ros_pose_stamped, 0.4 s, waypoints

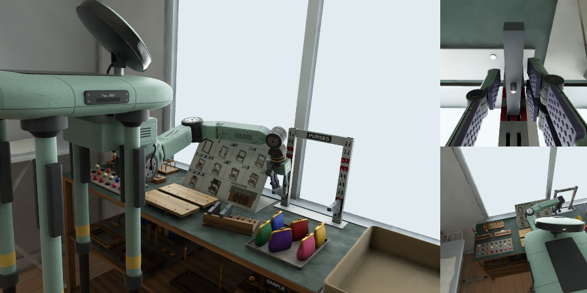R 741 -291 877, 34 -1 -94, 1 100 0, 30. Base. Camera -483 -876 1354, 78 58 -23, 61 -79 6
pose: {position: {x: 0.7414, y: -0.2908, z: 0.8769}, orientation: {x: 0.005, y: 0.985, z: -0.002, w: 0.170}}
gripper: {position: 0.0296}
base: {forward: 0.0000, left: 0.0000, turn_left: 0.000}

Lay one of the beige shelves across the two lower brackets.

pose: {position: {x: 0.7183, y: -0.2901, z: 0.9237}, orientation: {x: -0.010, y: 0.986, z: 0.000, w: 0.167}}
